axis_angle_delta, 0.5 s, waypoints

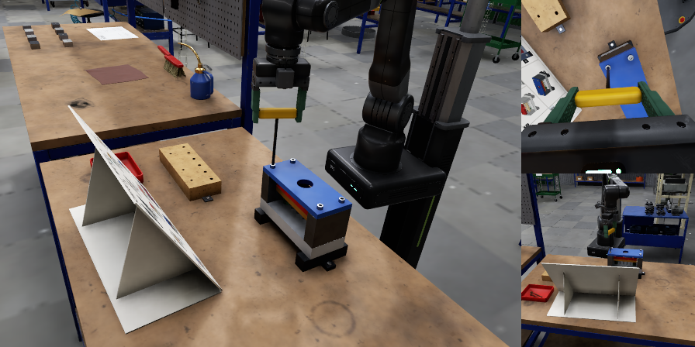R 516 183 275, 0 0 -100, -98 20 0, 84. Base. Camera 881 934 624, -35 -79 -51, -93 37 6

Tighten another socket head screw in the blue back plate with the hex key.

position: -1.5 3.2 1.7; rotation: 0.00 0.00 1.00 50.3; gripper: 7.0
base: 0.0 0.0 0.0
